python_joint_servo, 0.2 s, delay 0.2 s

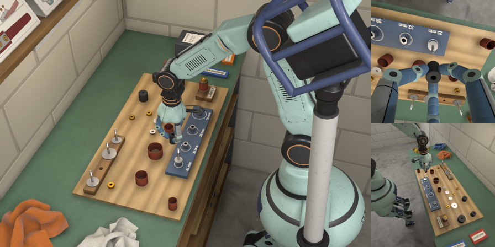R joints 4 10 118 1 45 -75, 390 -31 172, -1 0 -100, 34 94 0, 19, tips 0 -17 146, 15 9 145, -16 9 146. Torso joints 287. Base. Camera 47 1005 1268, 20 -69 -69, -96 -28 0
arm.servo_j([0.078, 0.167, 2.068, 0.012, 0.788, -1.306])
arm.gripper.move(0.019)
arm.move_thumb(0.000, -0.017, 0.146)
arm.move_index(0.015, 0.009, 0.145)
arm.move_middle(-0.016, 0.009, 0.146)
torso.move(0.287)
base.move(0.000, 0.000, 0.000)

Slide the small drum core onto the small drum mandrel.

arm.servo_j([0.088, 0.182, 2.139, 0.015, 0.703, -1.319])
arm.gripper.move(0.004)
arm.move_thumb(0.000, -0.005, 0.140)
arm.move_index(0.000, 0.001, 0.138)
arm.move_middle(0.000, 0.000, 0.137)
